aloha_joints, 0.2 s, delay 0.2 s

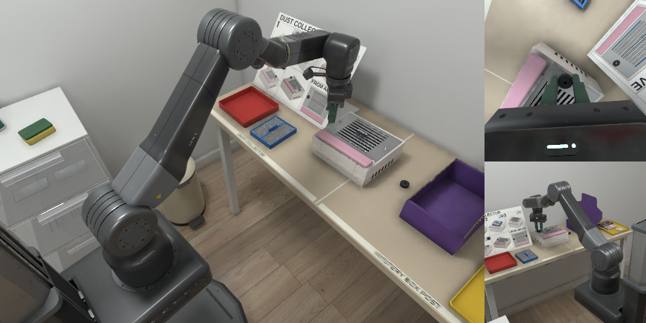R joints -2 61 44 0 75 -125, 751 -45 118, 0 0 -100, 81 59 0, 24. Torso joints 425. Camera 25 -478 765, 43 55 -72, 73 -68 -7
[-0.030, 1.056, 0.766, -0.002, 1.315, -2.174, 0.22, 0.425]

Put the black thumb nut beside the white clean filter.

[-0.079, 0.922, 1.047, -0.001, 1.176, -1.321, 0.10, 0.425]
